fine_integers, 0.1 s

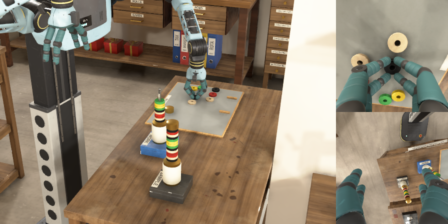R 343 -378 452, 0 0 -100, 0 100 0, 112, tips 19 -66 131, 19 66 131, -19 66 131, -19 -66 131. L 389 344 26, 0 0 -100, -93 -38 0, 4, tips 19 11 129, 19 -10 129, -19 -10 129, -19 12 129. Base. Camera 1265 -1345 953, -45 76 -47, 85 52 1
34286,-37813,45222,3,-31402,-6,11170,1858,-6589,13114,1857,6577,13118,-1857,6576,13119,-1857,-6575,13119,38945,34426,2636,26050,-17535,45,425,1934,1060,12867,1857,-985,12900,-1857,-986,12877,-1857,1167,12931,0,0,0

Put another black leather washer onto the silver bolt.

34354,-37772,45224,3,-31401,8,11170,1858,-6583,13117,1857,6567,13123,-1857,6567,13123,-1857,-6567,13123,39012,34029,4037,26039,-17527,41,0,1824,120,12524,1857,768,12053,-1857,767,12030,-1857,-681,12083,15,-6,-2
